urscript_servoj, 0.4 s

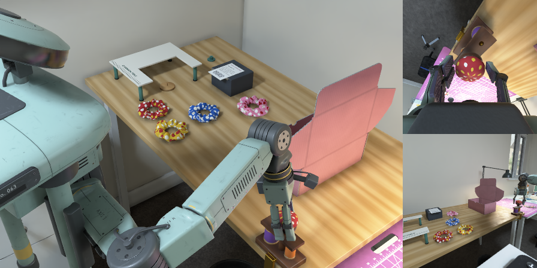R joints 115 100 -73 111 -87 96 66, 481 -426 116, 9 -23 -97, 93 37 0, 68. Torso joints 577. Base. Camera -229 -747 943, 62 50 -60, 63 -78 -1
servoj([2.0041, 1.7525, -1.2716, 1.9404, -1.5194, 1.6778, 1.1438])
rq_move(110)
set_torso([0.577])
set_base([0.000, 0.000, 0.0000])

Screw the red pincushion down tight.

servoj([1.9327, 1.7964, -1.3314, 1.7527, -1.3256, 1.7487, 1.0540])
set_torso([0.578])
